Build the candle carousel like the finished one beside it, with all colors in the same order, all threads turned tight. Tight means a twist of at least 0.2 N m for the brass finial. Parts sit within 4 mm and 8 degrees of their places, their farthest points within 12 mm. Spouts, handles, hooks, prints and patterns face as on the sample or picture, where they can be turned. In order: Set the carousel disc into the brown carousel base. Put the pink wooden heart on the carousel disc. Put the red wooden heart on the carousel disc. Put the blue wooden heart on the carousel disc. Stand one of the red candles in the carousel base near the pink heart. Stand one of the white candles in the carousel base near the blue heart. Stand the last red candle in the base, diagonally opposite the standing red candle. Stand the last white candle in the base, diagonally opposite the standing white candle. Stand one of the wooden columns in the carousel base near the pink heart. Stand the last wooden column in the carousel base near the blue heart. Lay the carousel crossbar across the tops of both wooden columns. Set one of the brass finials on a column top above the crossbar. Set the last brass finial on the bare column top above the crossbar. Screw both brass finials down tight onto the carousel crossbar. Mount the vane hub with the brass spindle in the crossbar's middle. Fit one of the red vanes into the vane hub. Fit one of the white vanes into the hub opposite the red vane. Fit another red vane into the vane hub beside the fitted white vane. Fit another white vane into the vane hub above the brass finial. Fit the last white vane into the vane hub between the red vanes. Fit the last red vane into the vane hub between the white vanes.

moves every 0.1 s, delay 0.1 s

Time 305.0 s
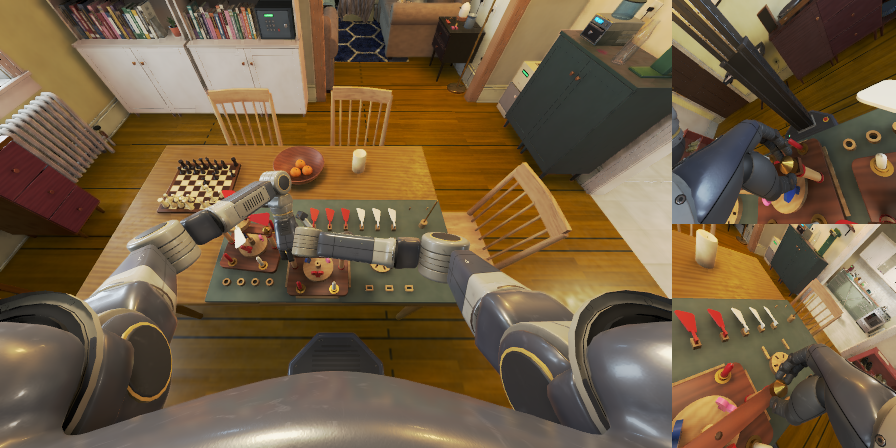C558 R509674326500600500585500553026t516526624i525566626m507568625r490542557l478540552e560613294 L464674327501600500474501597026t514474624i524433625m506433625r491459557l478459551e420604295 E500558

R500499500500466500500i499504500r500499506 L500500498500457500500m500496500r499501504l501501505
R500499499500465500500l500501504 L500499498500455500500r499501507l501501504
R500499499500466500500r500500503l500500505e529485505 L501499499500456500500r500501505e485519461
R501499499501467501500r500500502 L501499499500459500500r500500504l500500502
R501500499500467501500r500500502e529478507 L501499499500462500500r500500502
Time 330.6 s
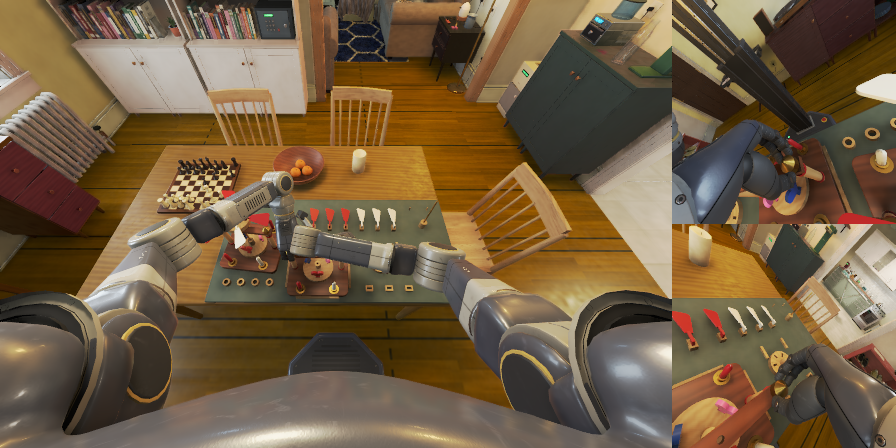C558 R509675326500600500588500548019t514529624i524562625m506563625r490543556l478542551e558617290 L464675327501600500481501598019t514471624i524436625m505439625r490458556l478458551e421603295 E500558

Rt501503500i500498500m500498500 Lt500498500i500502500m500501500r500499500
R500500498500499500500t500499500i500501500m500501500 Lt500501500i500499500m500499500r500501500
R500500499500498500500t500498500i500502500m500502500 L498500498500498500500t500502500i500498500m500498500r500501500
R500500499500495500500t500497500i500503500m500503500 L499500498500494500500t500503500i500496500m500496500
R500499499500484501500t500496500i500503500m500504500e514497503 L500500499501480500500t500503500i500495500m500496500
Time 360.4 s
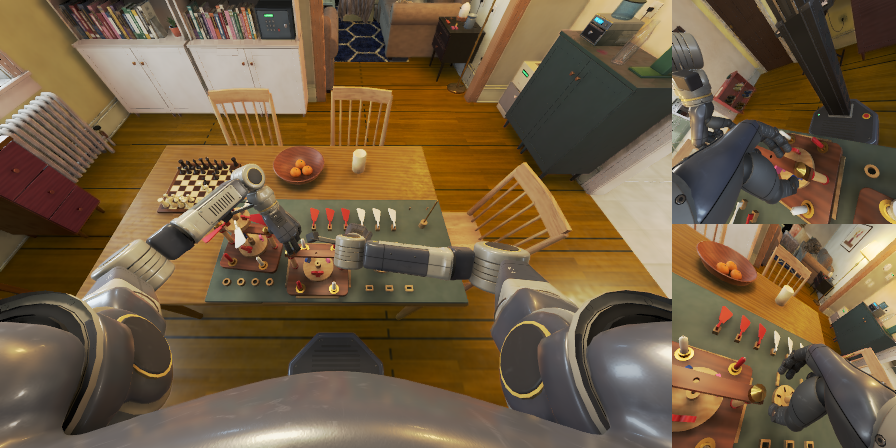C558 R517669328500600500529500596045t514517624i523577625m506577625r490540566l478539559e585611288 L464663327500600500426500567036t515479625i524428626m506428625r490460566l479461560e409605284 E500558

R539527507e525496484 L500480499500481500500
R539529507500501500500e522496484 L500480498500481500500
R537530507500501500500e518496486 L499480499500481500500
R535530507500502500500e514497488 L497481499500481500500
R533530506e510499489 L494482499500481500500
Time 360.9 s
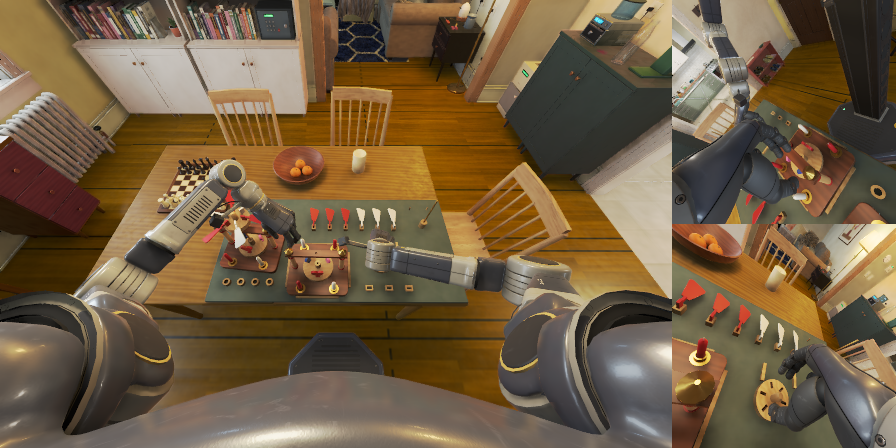C558 R537685333500600500532500595045t514517624i523577625m506577625r490540566l478539559e598609279 L463652328500600500407500537036t515479625i524428626m506428625r490460566l479461560e403607276 E500558

R526527504501502499500e505501492 L491483498500481500500
R519523503 L489484498500481500500
R511519501500501500500 L486486498500481500500
R505514500 L484489498500481500500
R501507499 L483492498500481500500
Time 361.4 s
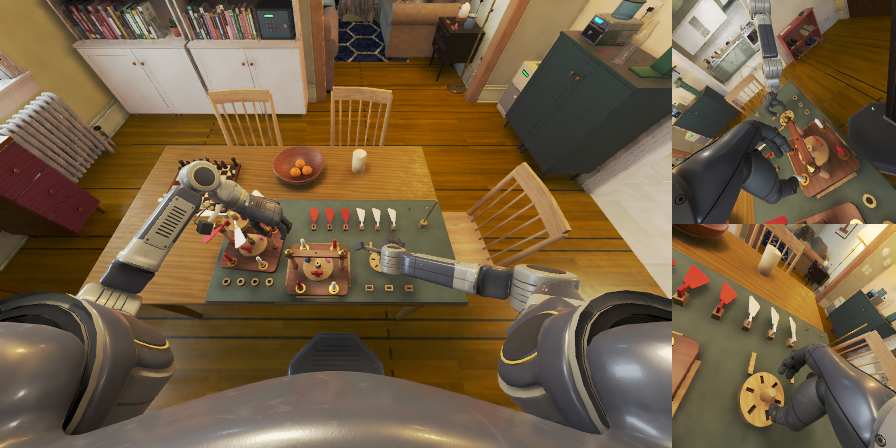C558 R548698335500600500534500594045t514517624i523577625m506577625r490540566l478539559e601610275 L457644327500600500400500501036t515479625i524428626m506428625r490460566l479461560e399609265 E500558

L482495498500481500500
L481497498500481500500
L481498498500481501500
L481499498500481501500e500505479
L481500498500481500500e501505479
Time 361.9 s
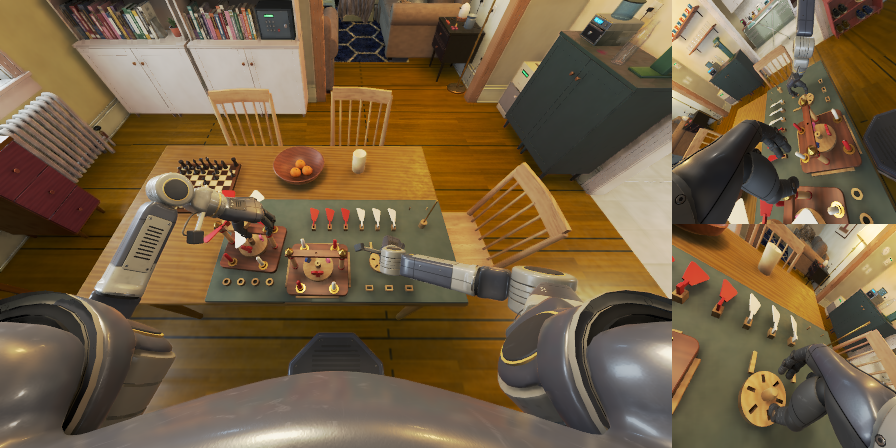C558 R548699335500600500534500594045t514517624i523577625m506577625r490540566l478539559e600611275 L447642327500600500406500465036t515479625i524428626m506428625r490460566l479461560e398613253 E500558

L481500498500481500500
L481499498500481500500
L481499498500481500500
L481500498500481500500
L481500498500481501500
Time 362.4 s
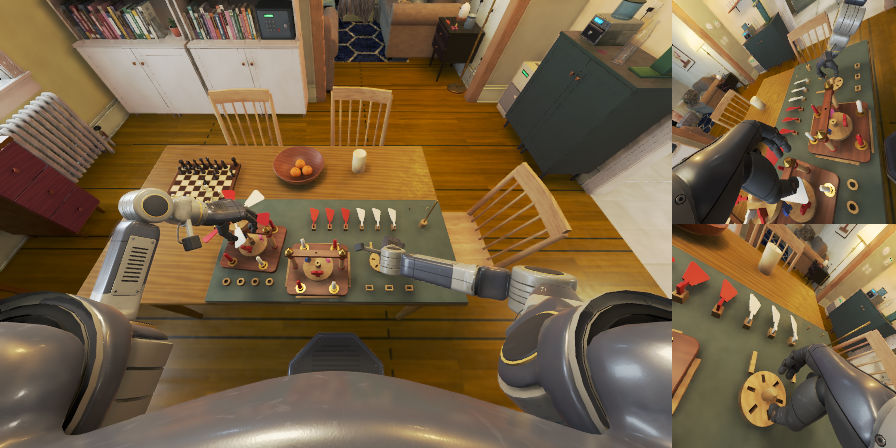C558 R548699335500600500534500594045t514517624i523577625m506577625r490540566l478539559e600611275 L436642326500600500425500434036t515479625i524428626m506428625r490460566l479461560e401616242 E500558

L482499498500481501500
L481499498500482500500
L481500498500482500500
L481500498500481500500e508504490
L483499497500481500500e508504491
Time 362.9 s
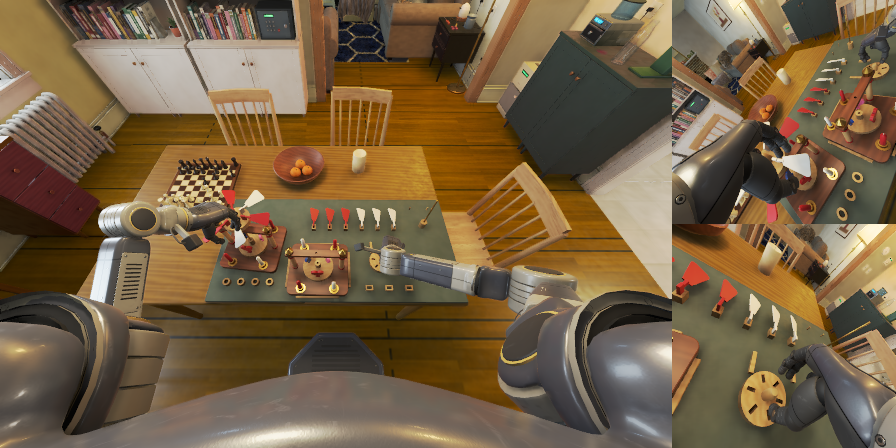C558 R548699335500600500534500594045t514517624i523577625m506577625r490540566l478539559e600611275 L426642326500600500453500412036t515479625i524428626m506428625r490460566l479461560e406620234 E500558

L485499498500481501500e510505494
L488499498500482501500e511506496
L492499498500487500500e507504498
L494500499500494500500
L497500499
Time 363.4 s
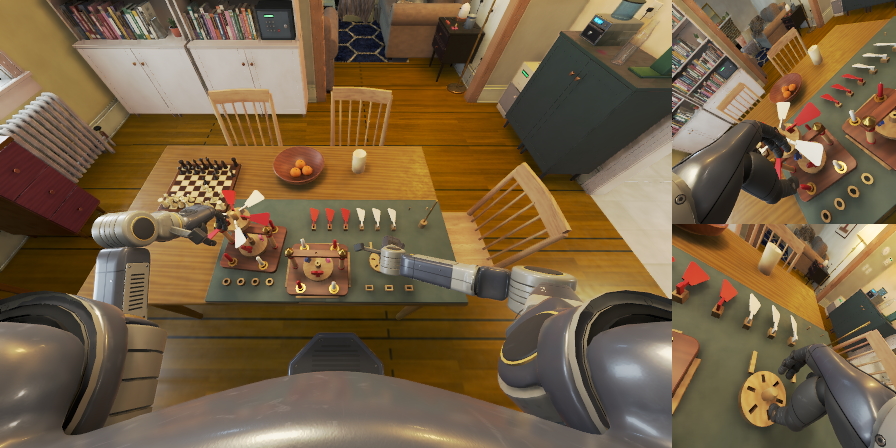C558 R548699335500600500534500594045t514517624i523577625m506577625r490540566l478539559e600611275 L419642326500600500481500402036t515479625i524428626m506428625r490460566l479461560e411623231 E500558

hold
L501499499500500500500
L501499499
R501500499t501504500i500496500m500496500
R501505498500501500500t501505500i500495500m500495500
R500510498i500495500m500495500
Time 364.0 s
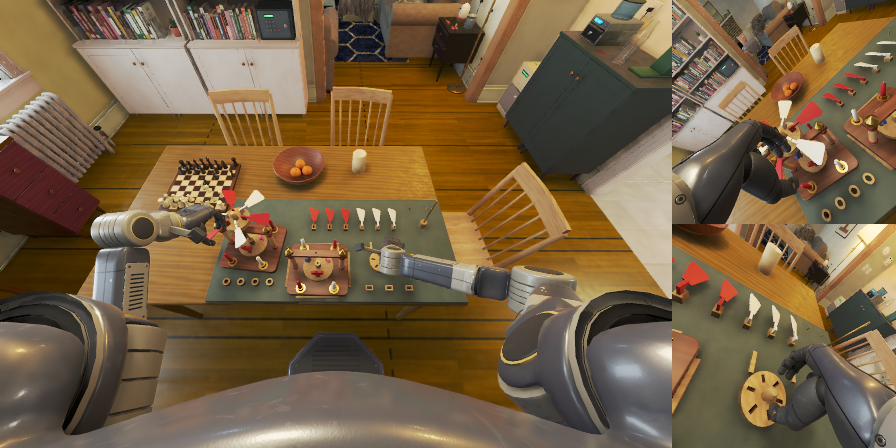C558 R549699335500600500534500594041t515519624i523575625m506575625r490540566l478539559e600611275 L418642326500600500482500402036t515479625i524428626m506428625r490460566l479461560e411623231 E500558

R500517498t500504500i500495500m500495500
R500522499i500495500m500495500
R500518499t500503500i500495500m500495500e491506501
R500510499t500503500i500495500m500495500e495502502
R501505499t500503500i500495500m500495500
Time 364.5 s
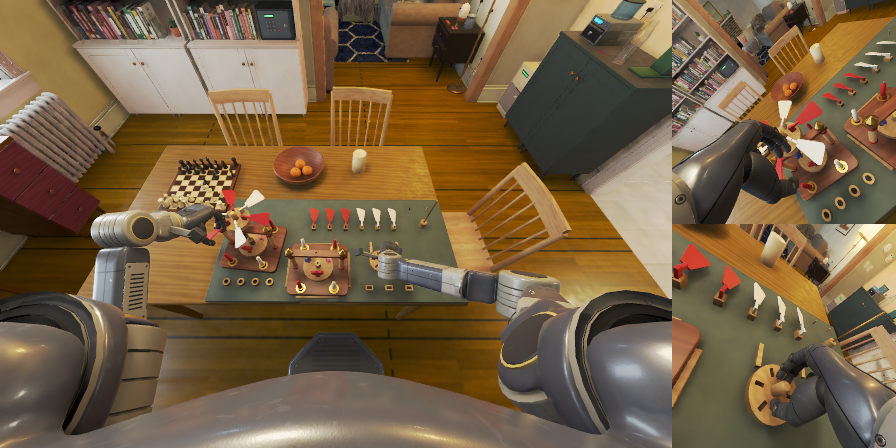C558 R549708335500600500535500594028t515524624i523567626m506567625r490540566l478539559e596615274 L418642326500600500482500402036t515479625i524428626m506428625r490460566l479461560e411623231 E500558

Rt500503500i500495500m500495500
Rt500503500i500494500m500495500
Rt500504500i500494500m501495500
R500499499i500496500m501495500
Rt500504501i500500499m500495500
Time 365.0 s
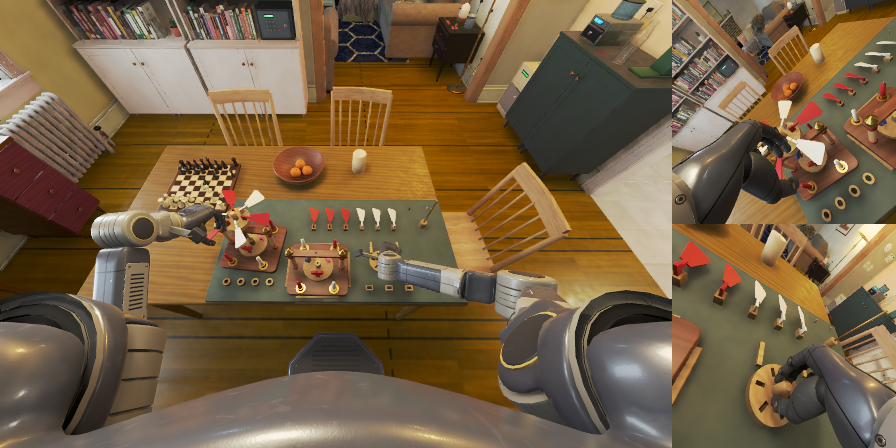C558 R549709334500600500535500594016t515529624i524559626m506559626r490540566l478539559e595615274 L418642326500600500482500402036t515479625i524428626m506428625r490460566l479461560e411623230 E500558

Rt500504499i500497499m500498499
Rt501511497i499494498m499496497r500501498l501501498
Rt501512496i499493498m499495497r500500497
Rr500500497l501500497
R501497500t500512497i499492498m500494498r500500497l500500498
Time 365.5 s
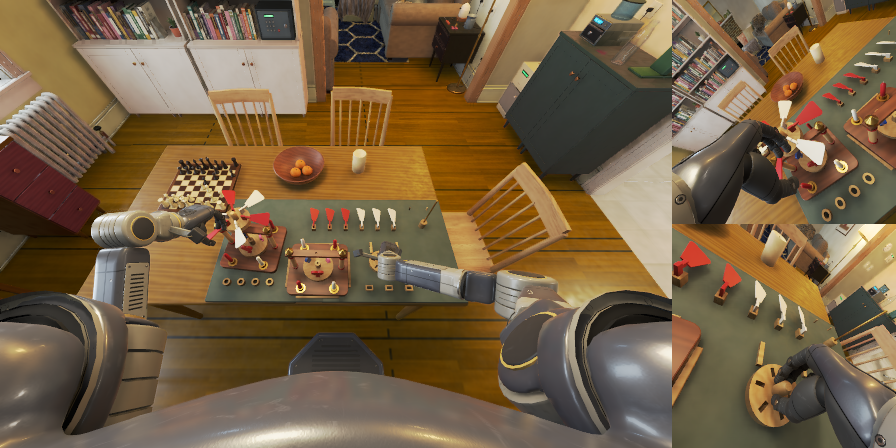C558 R548709334500600500535500594013t516530624i524558625m506558625r490540564l479540558e595615274 L418642326500600500482500402036t515479625i524428626m506428625r490460566l479461560e411623230 E500558

R501494500t500513497r500500497l500500498
R500490499t501513496r500500497l500500498
R500488498m500494497r500500497l501501498
R500488499t502514496i498492497l500501498
R500490500t502515496i498491497m500493497r500501497l500501498
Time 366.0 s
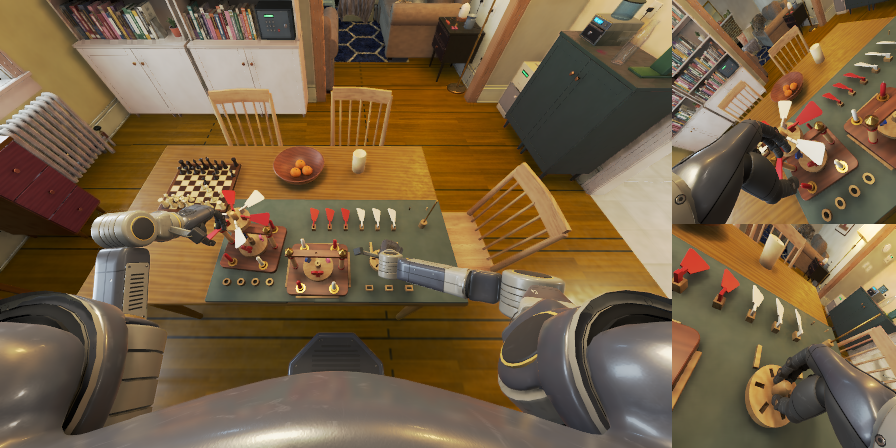C558 R549705334500600500535500594012t515530624i524557626m506558625r490540559l479540554e597614274 L418642326500600500482500402036t515479625i524428626m506428625r490460566l479461560e411623230 E500558

R500494500t502517494m499492496l500500498
R501498499l500501498
Ri497491496r500501499
Rt502516495i497490496
R500499499
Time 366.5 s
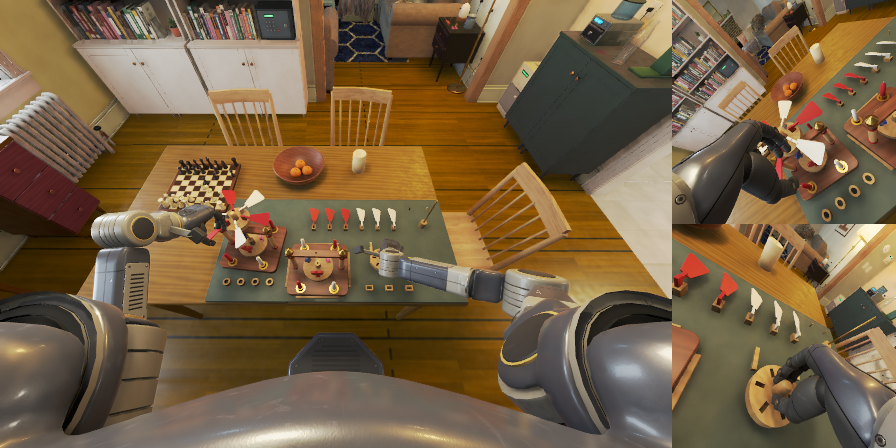C558 R549703334500600500535500594012t515531624i524557626m506557625r490542556l478542551e598613274 L418642326500600500482500402036t515479625i524428626m506428625r490460566l479461560e411623230 E500558

Rr499502499
hold
R499499499
hold
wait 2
R502491502501501501500
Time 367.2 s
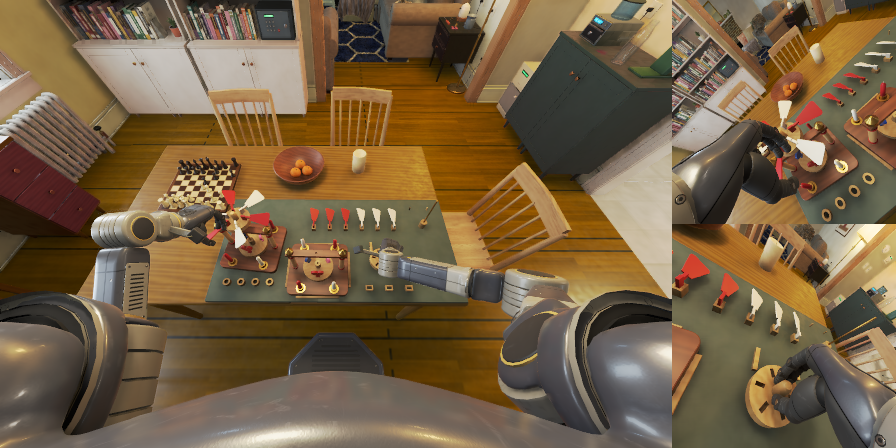C558 R548703334500600500535500594012t515531624i524557626m505557625r490543556l478542551e598613274 L418642326500600500482500402036t515479625i524428626m506428625r490460566l479461560e411623230 E500558

R505481507501503501500e507492505
R509473515500504500500e509487509
R512468523500504500500e509484511
R516466529500504501500e509482512
R519466533500504501500e508481513
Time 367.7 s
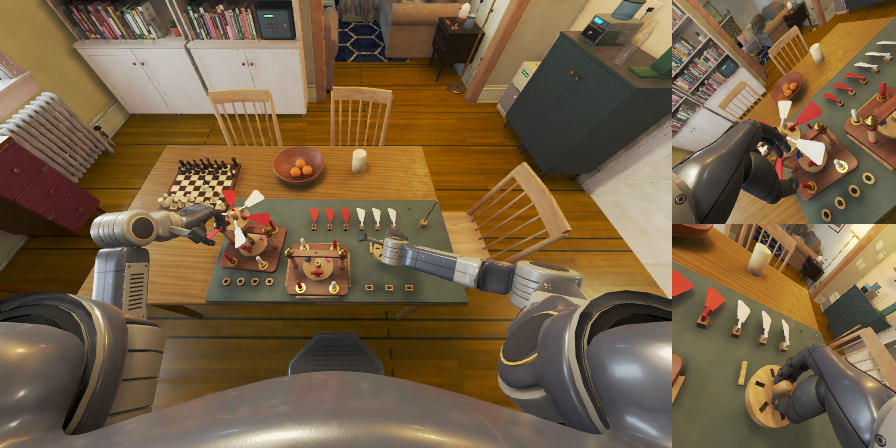C558 R552693341500600501540500592012t515531624i524557626m505557625r490543556l478542551e602608277 L418642326500600500482500402036t515479625i524428626m506428625r490460566l479461560e411623231 E500558

R519466534501504501500e507480514
R520466534501504500500
R522467533500504500500
R526468532500504501500
R530470530501504501500
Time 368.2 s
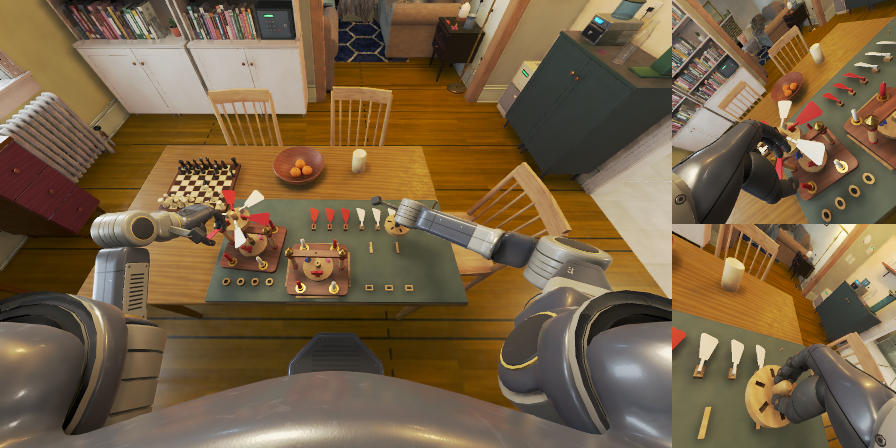C558 R562675360499600501547500588012t515531624i524557626m505557625r490543556l478542551e605598284 L418642325500600500482500402036t515479625i524428626m506428625r490460566l479461560e411623230 E500558

R534472527501504500500e508480506
R539475523501504500500e509480504
R543479520501504501500e509484499
R548484514501504501500e510488495
R550487510501504500500e510491493
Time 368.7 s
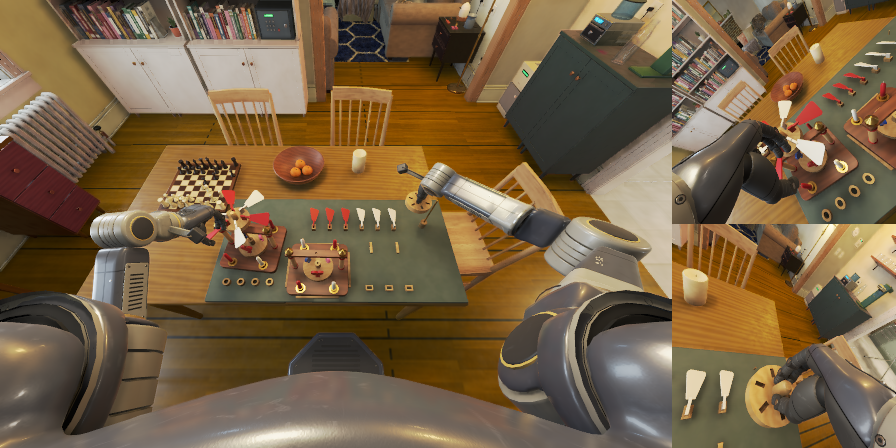C558 R582661374497600502553500585012t515531624i524557626m505557625r490543556l478542551e610588286 L418642325500600500482500402036t515479625i524428626m506428625r490460566l479461560e411623230 E500558

R549491507500504500500e508493494
R547494506500504501500t502517495i498489496m500493497e506495495
R540500504501504501500e503498497
R531505503501504500500
R519509501500504500500
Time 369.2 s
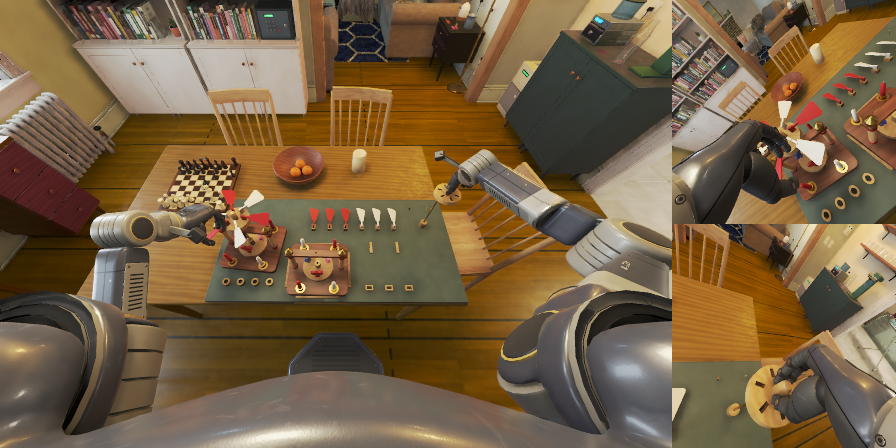C558 R607657379496600503559500580012t515531624i524557626m506557625r490543556l478542551e614584282 L418642325500600500482500402036t515479625i524428626m506428625r490460566l479461560e411623230 E500558

R509510500500503500500
R502506499
R500501499
hold
hold
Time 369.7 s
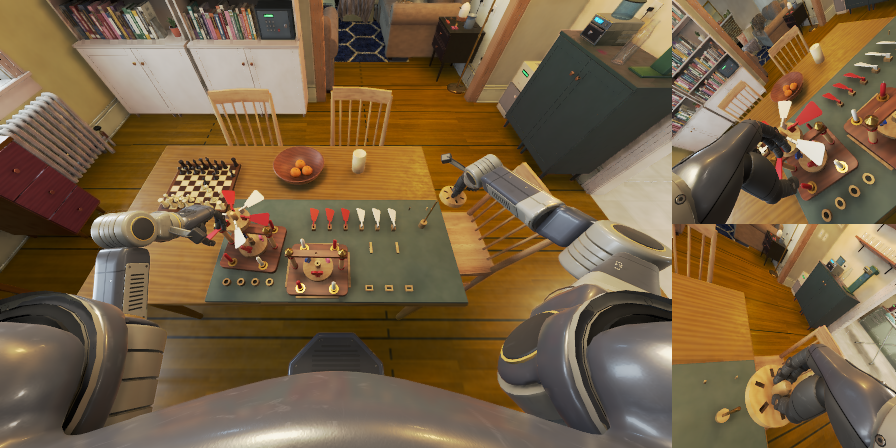C558 R613661380496600503563500578012t515531624i525557626m506557625r490543556l478542551e613586282 L418642325500600500482500402036t515479625i524428626m506428625r490460566l479461560e411623230 E500558

R481499496501500498500
R464500493502500496500
R464500493e495503506
R476500495501500498500e496500506
R489501498
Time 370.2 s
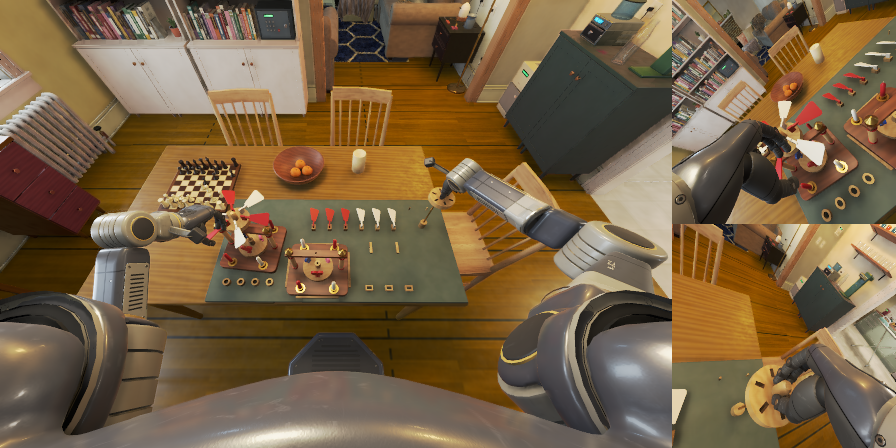C558 R601661378500600505563496578012t515531624i525557626m506557625r490543556l478542551e612588283 L418642325500600500482500402036t515479625i524428626m506428625r490460566l479461560e411623230 E500558

R496504498
R500504498499500500500
R501503499
R500504499
R499507499
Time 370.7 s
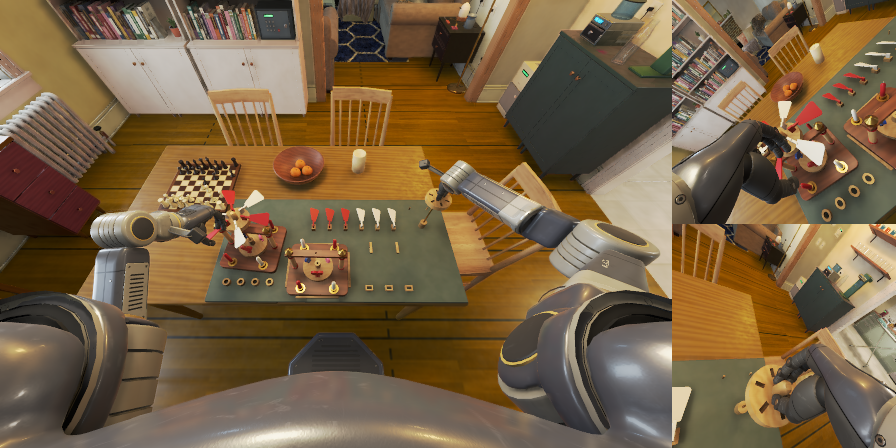C558 R599663378501600504563496578011t515531624i525556626m506557625r490543556l478542551e611588284 L418642325500600500482500402036t515479625i524428626m506428625r490460566l479461560e411623230 E500558

hold
R500506498
L501500500
hold
hold
R500509497i497489496m500494498
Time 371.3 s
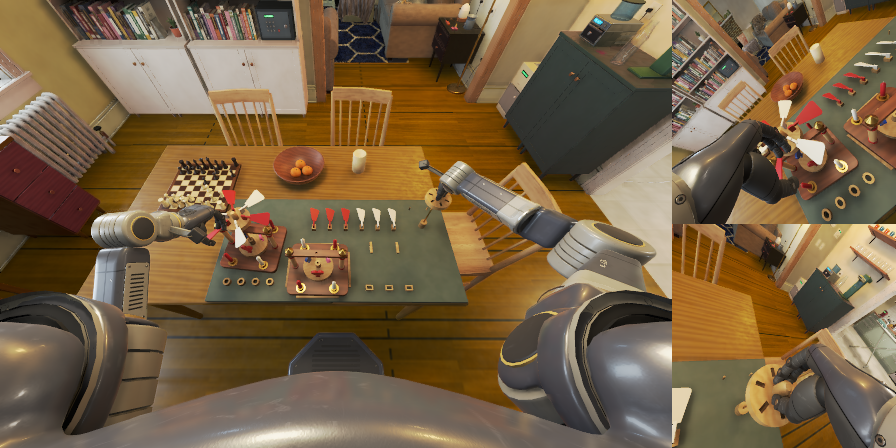C558 R599663378501600505563495578011t515531624i525556626m506557625r490543556l478542551e611589285 L418642326500600500482500402036t515479625i524428626m506428625r490460566l479461560e412623231 E500558

R500511497
hold
Rt501517495i498491497m500492497
hold
hold
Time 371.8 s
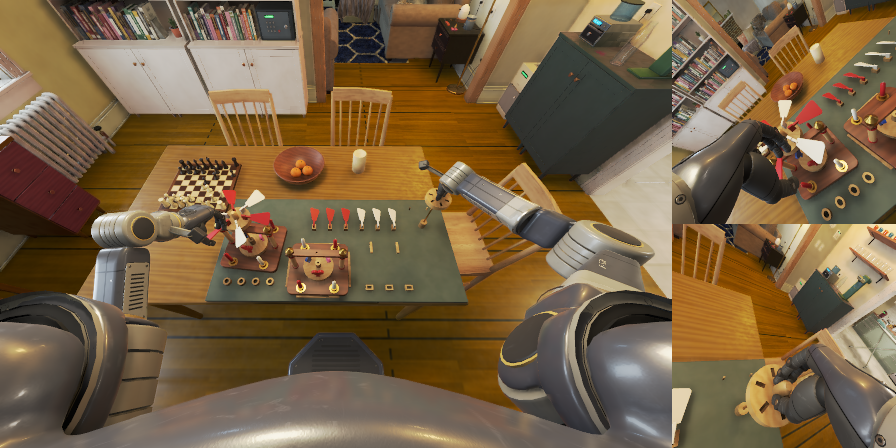C558 R600664379501600506562495578011t515531624i524556625m506557625r490543556l478542551e611589286 L419642326500600500482500402036t515479625i524428626m506428625r490460566l479461560e412623231 E500558

R500510497
R500504497
R500496497
R501485498
R501474498e507486499
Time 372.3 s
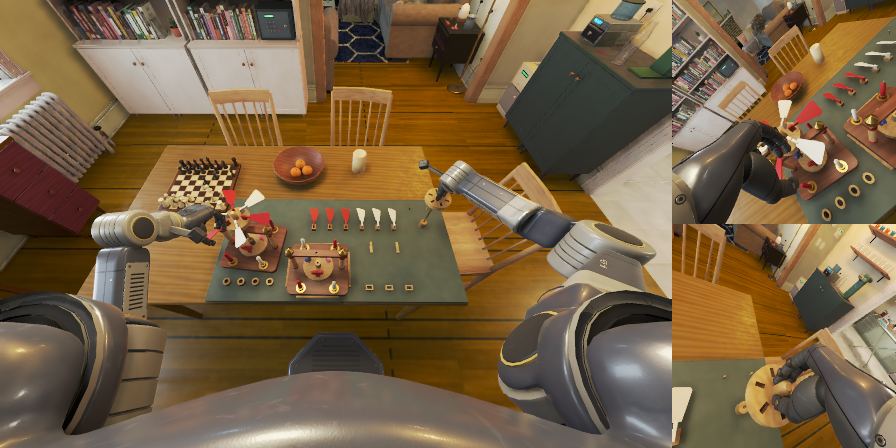C558 R599663378501600504563496578011t515531624i525556626m506557625r490543556l478542551e611589285 L418642326500600500482500402036t515479625i524428626m506428625r490460566l479461560e411623231 E500558

R500468498e508483499
R499470497e506485500
R499481498
hold
hold
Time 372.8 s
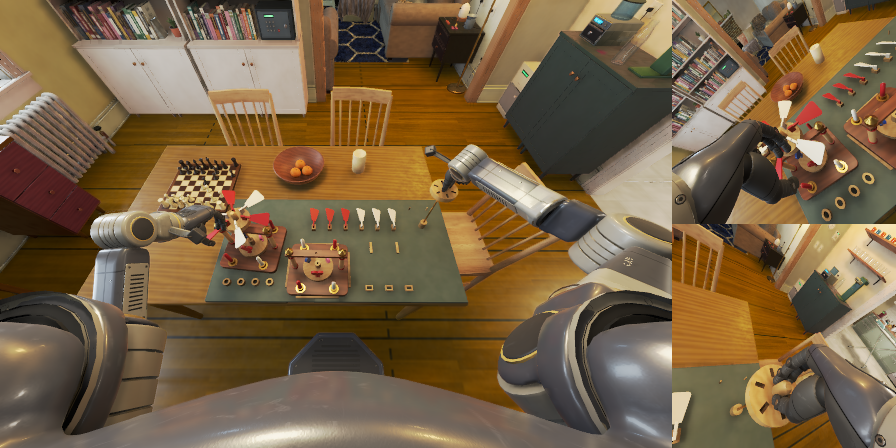C558 R599650378501600505563496578011t515531624i525556626m506557625r490543556l478542551e614582284 L418642325500600500482500402036t515479625i524428626m506428625r490460566l479461560e412623230 E500558

hold
R508506500
R516512500
R519515500
R519515500
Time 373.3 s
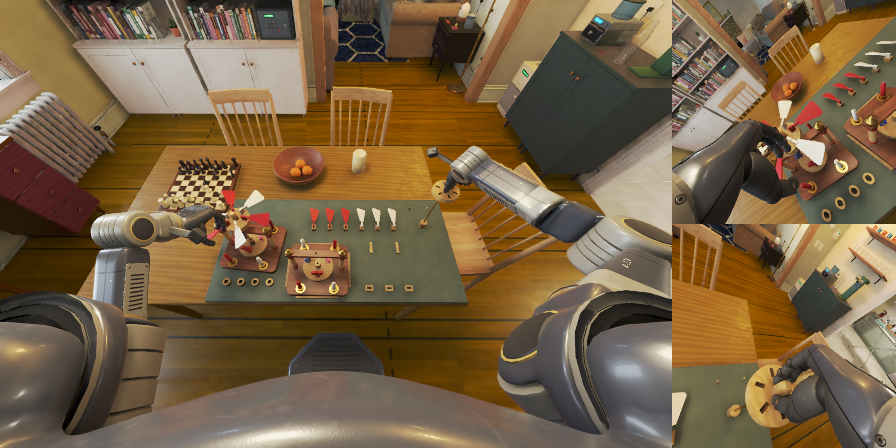C558 R603653378501600504563496578011t515531624i525556626m506557625r490543556l478542551e614584283 L418642325500600500482500402036t515479625i524428626m506428625r490460566l479461560e412623230 E500558

R519515501
R517514501
R510508500
hold
hold
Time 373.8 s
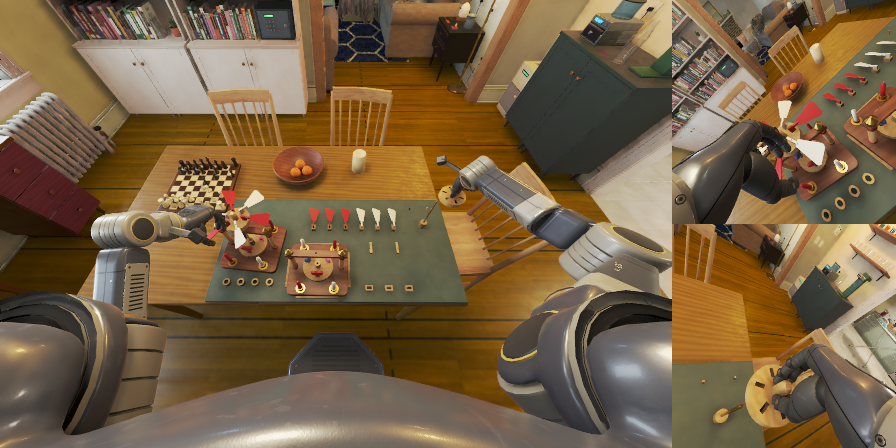C558 R611661379501600504563496578011t515531624i525556626m506557625r490543556l478542551e613587282 L418642325500600500482500402036t515479625i524428626m506428625r490460566l479461560e411623230 E500558

hold
hold
R483501497e497500506
R468502496499500500500e494500508
R469502496e493502508
R479502497e494502507
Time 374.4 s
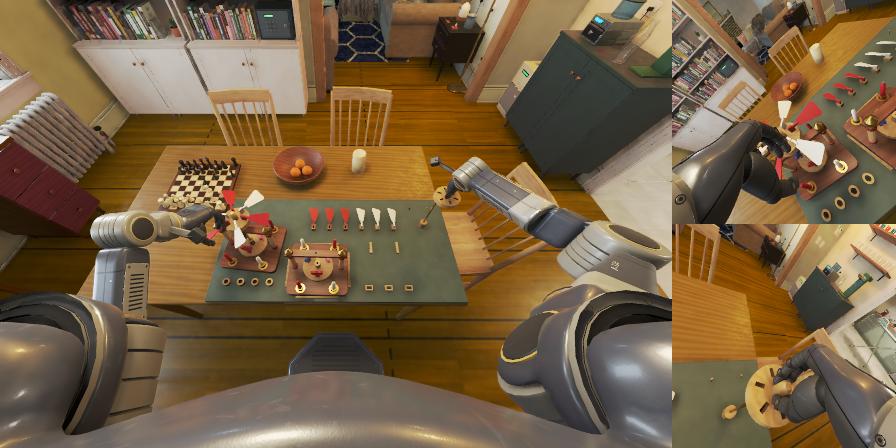C558 R605661378501600504562497578011t515531624i525556626m506557625r490543556l478542551e612587283 L418642325500600500482500402036t515479625i524428626m506428625r490460566l479461560e411623230 E500558

R489503498
R497502499500500501500
R501503499
R501503499
R500505499
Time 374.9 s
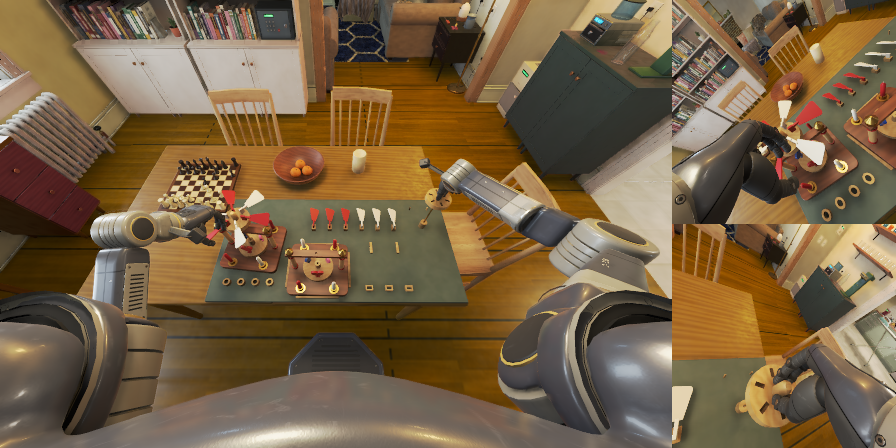C558 R599663378500600503563498578011t515531624i525556626m506557626r490543556l478542551e611588285 L418642325500600500482500402036t515479625i524428626m506428625r490460566l479461560e411623230 E500558

R500506498
R499505498
hold
R500504499
hold
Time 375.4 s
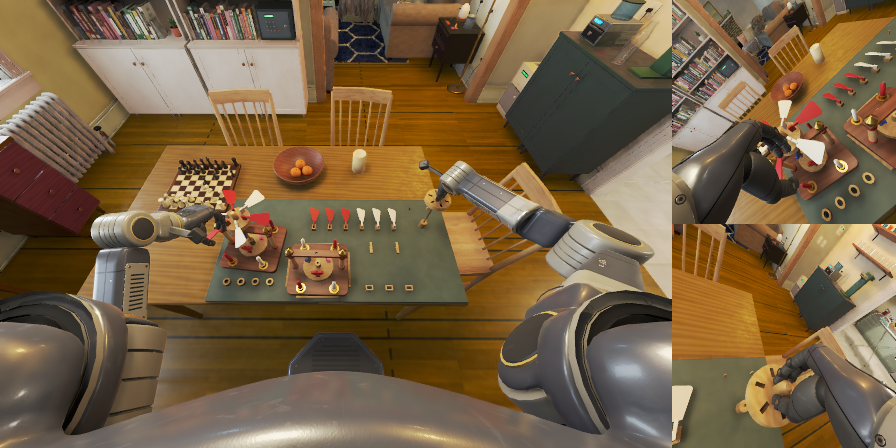C558 R599664378500600504563497578011t515531624i525556626m506557625r490543556l478542551e610589285 L418642326500600500482500402036t515479625i524428626m506428625r490460566l479461560e412623231 E500558

hold
R499506498
R499510498
R499512498
R500512498
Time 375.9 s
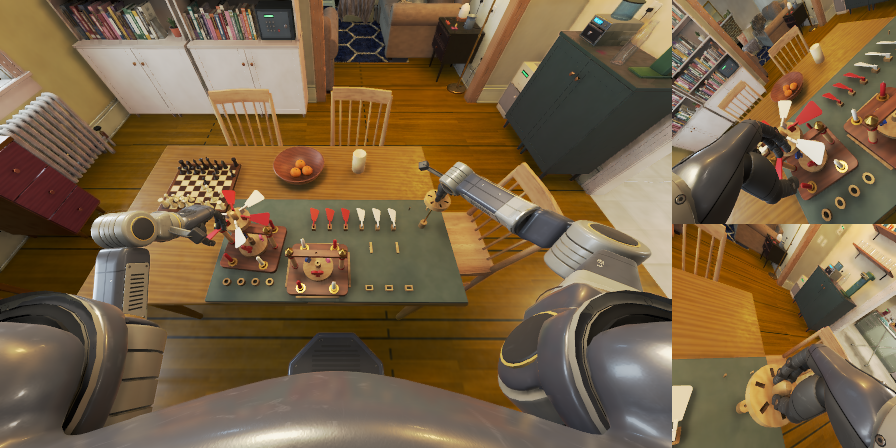C558 R599666378500600504563497578011t515531624i525556626m506557625r490543556l478542551e610590285 L418642326500600500482500402036t515479625i524428626m506428625r490460566l479461560e412623231 E500558

R500511498t502516495m500491495
R500510498
R500508498
hold
hold
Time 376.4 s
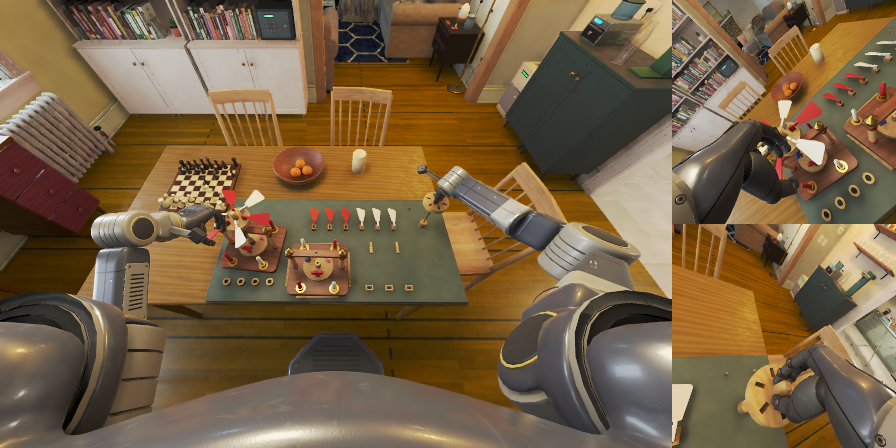C558 R599669378500600504563497578011t515530624i525556626m507557625r490543556l478542551e609592286 L418642326500600500482500402036t515479625i524428626m506428625r490460566l479461560e412623231 E500558

hold
R500502498
R500498498
R500492499
R500486499e504491501
R500479498
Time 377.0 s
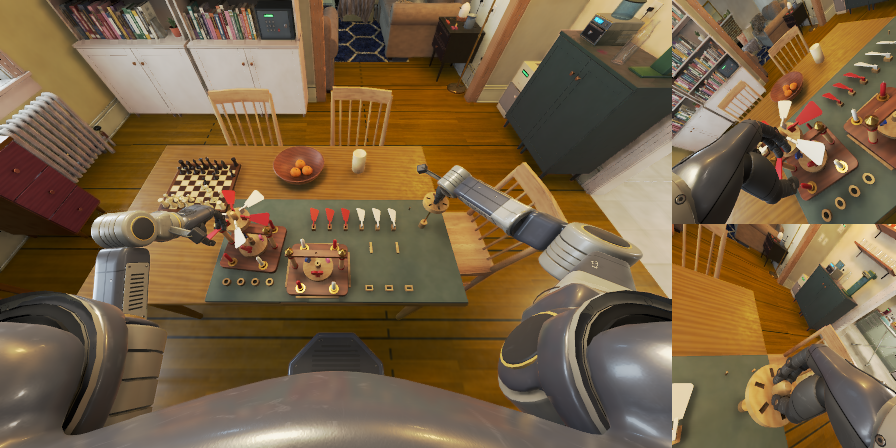C558 R599668378500600503563498578012t515530624i525556626m507557625r490543556l478542551e609591285 L418642325500600500482500402036t515479625i524428626m506428625r490460566l479461560e411623230 E500558

R500475498
R499473498
R500474499
R500484499
hold
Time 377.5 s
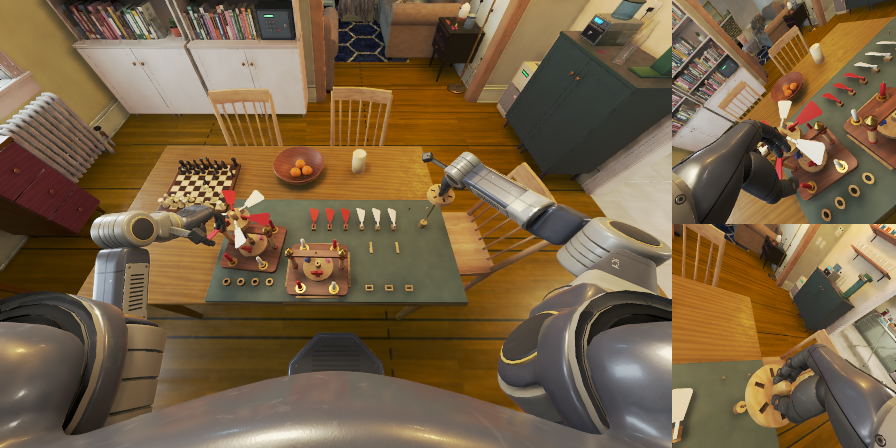C558 R599656378500600503563497578012t515530624i525556626m507557625r490543556l478542551e612585284 L418642325500600500482500402036t515479625i524428626m506428625r490460566l479461560e411623230 E500558

hold
hold
hold
R500488499500493500500e505491499
R500476499500486500500e511483494
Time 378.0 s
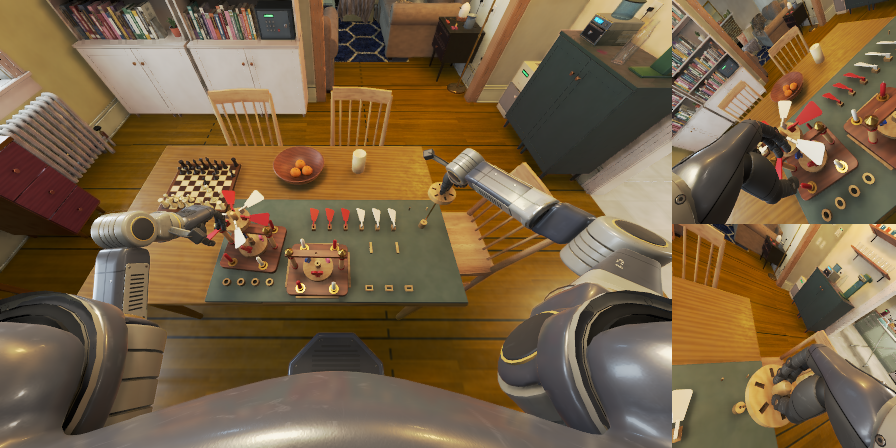C558 R599654377500600503562498579012t515530624i525556626m507557625r490543556l478542551e613585284 L418642325500600500482500402036t515479625i524428626m506428625r490460566l479461560e411623230 E500558

R501463499500483500500m499492496e514479490
R500455499500482500500e514476489
R500448499500481500500e513474489
R499444499500481500500e511471490
R499443499500480501500e508473493
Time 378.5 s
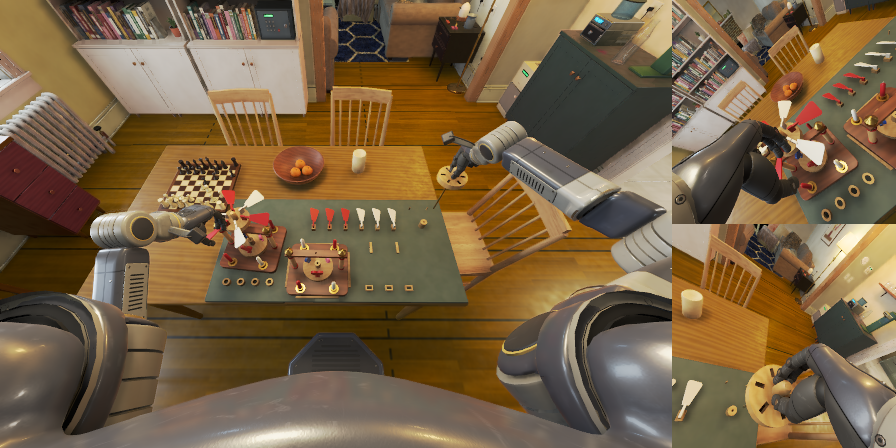C558 R599631378499600503533498595012t515530624i525556626m506557625r490543556l478542551e620573278 L418642325500600500482500402036t515479625i524428626m506428625r490460566l479461560e411623230 E500558

R499443498500480501500e506477493
R494445496500481500500e503481497
R486448493500481500500e502482500
R471461486499480500500e500488499
R459475481499480500500e500494499
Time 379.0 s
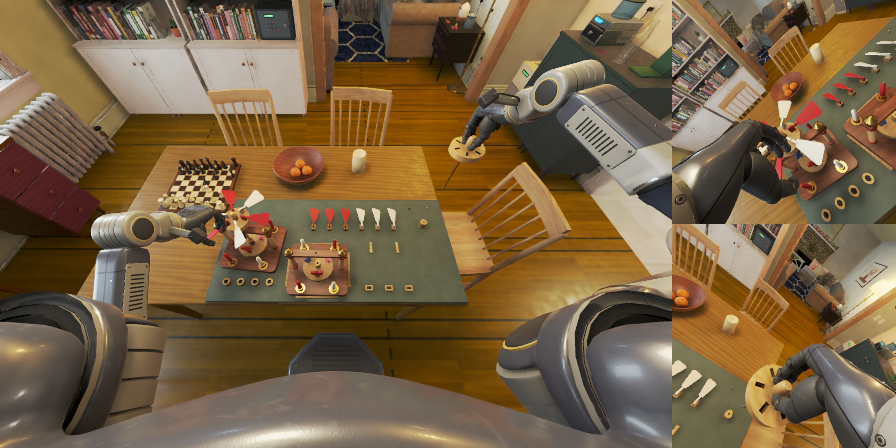C558 R595602376498600502497498600011t515530624i525556626m506557625r490543556l478542551e623561275 L418642325500600500482500402036t515479625i524428626m506428625r490460566l479461560e411623230 E500558

R452488477500481500500e500498500
R449496476500481501500e499501502
R448499476500481501500
R449500476500481500500
R449499476499481500500e494504512
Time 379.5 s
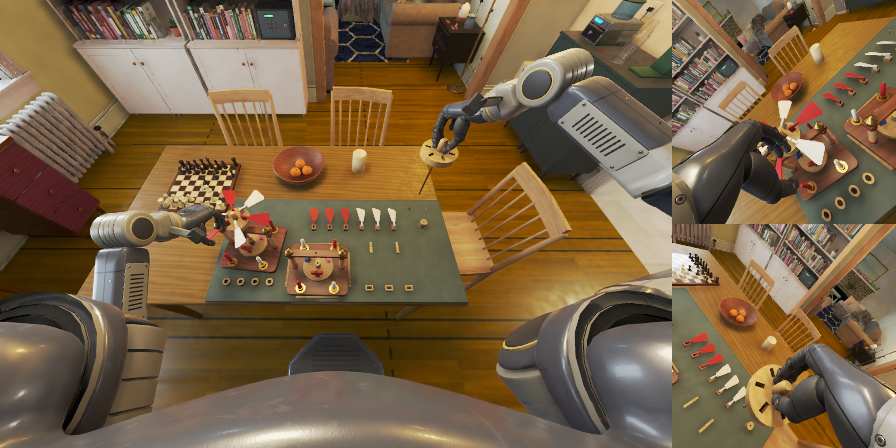C558 R568598364497600501461498592011t515530624i525556626m506557625r490543556l478542551e623559275 L418642325500600500482500402036t515479625i524428626m506428625r490460566l479461560e411623230 E500558

R449499476499481501500e493501514
R449499476500481501500e492502514
R449499476500481500500e490502518
R449499476500481500500e485502522
R449499476500481501500e484502523
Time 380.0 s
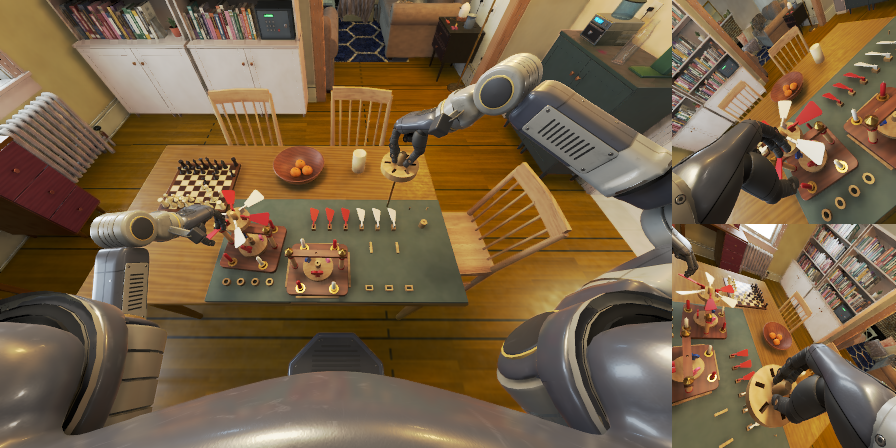C558 R540598352497600499431499572011t515530624i525556626m506557625r490543556l478542551e619560282 L418642325500600500482500402036t515479625i524428626m506428625r490460566l479461560e411623230 E500558

R449499476499480501500
R449500476499480500500
R449499476500481501500e474502527
R449499476500481501500e473500526
R450500476500481501500e467501527
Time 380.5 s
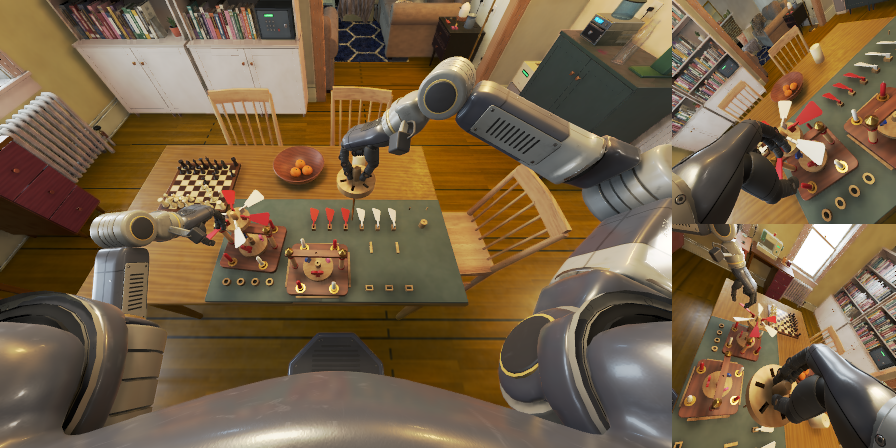C558 R512598339497600498409498542011t515530624i525556626m506557625r490543556l478542551e608562295 L418642325500600500482500402036t515479625i524428626m506428625r490460566l479461560e411623230 E500558

R450502476500481500500e463504527
R454512478500481500500t501516495i497490496m500493497e464510523
R460525481500481501500e466518518
R474537487500481501500e476525510
R489544493500481501500e485530503
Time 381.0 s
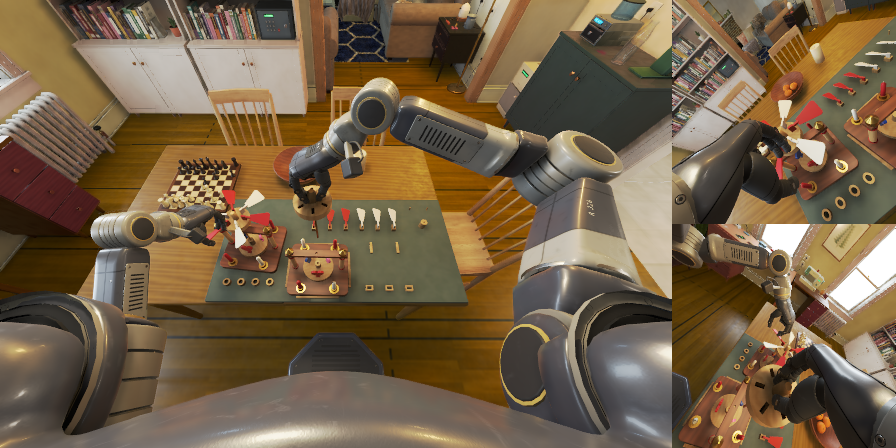C558 R488606328498600496400498506012t515530624i524556626m506557625r490543556l478542551e590565309 L418642325500600500482500402036t515479625i524428626m506428625r490460566l479461560e412623230 E500558

R498542497500482501500e488530500
R501535498500482501500e487525500
R501526499500483501500e489517500
R501517499500486500500
R501508499500492500500
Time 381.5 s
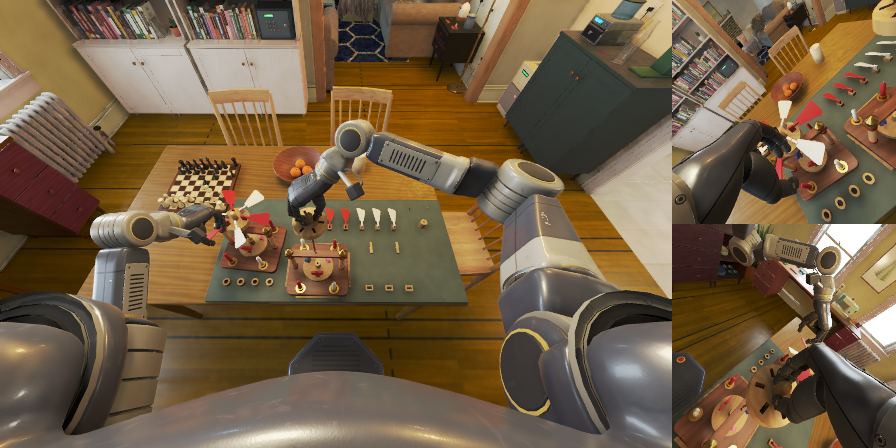C558 R486626327499600495404497473012t515530624i524556626m506557625r490543556l478542551e582579309 L418642325500600500482500402036t515479625i524428626m506428625r490460566l479461560e412623230 E500558

hold
R502499499501500500500
hold
hold
hold
